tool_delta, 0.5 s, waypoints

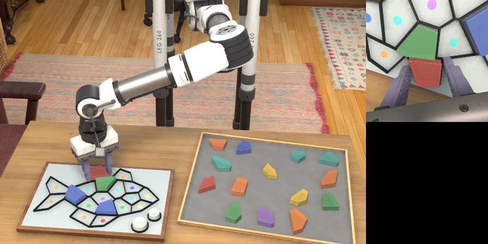R -223 909 1000, -1 100 0, -85 -1 -52, 48. Base. Camera 946, 0 60 80, 100 0 0

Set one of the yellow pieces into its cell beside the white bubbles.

R501498482500500500501
